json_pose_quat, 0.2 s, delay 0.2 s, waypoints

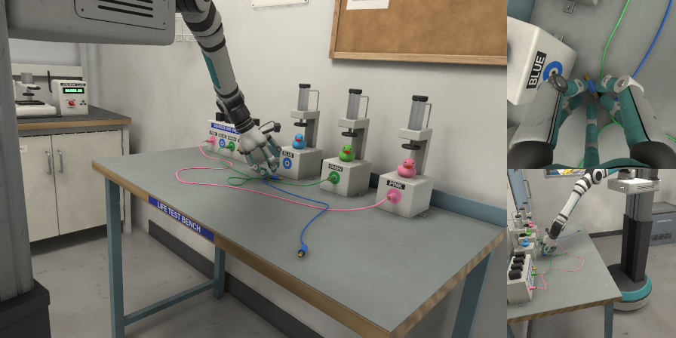R 785 141 42, 39 -39 -83, -60 58 -55, 30, tips 0 -23 146, 21 -7 146, 13 18 146, -13 19 146, -22 -7 146. Base. Camera -188 -505 358, 78 57 -27, 60 -80 7
{"arm": {"position": [0.785, 0.141, 0.042], "rotation": [0.109, -0.374, 0.881, -0.267], "gripper": 0.030, "thumb": [0.000, -0.023, 0.146], "index": [0.021, -0.007, 0.146], "middle": [0.013, 0.018, 0.146], "ring": [-0.013, 0.019, 0.146], "little": [-0.022, -0.007, 0.146]}, "base": [0.000, 0.000, 0.000]}

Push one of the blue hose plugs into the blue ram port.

{"arm": {"position": [0.794, 0.133, 0.031], "gripper": 0.029, "index": [0.022, -0.007, 0.146], "middle": [0.013, 0.018, 0.147], "ring": [-0.013, 0.018, 0.146]}, "base": [0.000, 0.001, 0.000]}
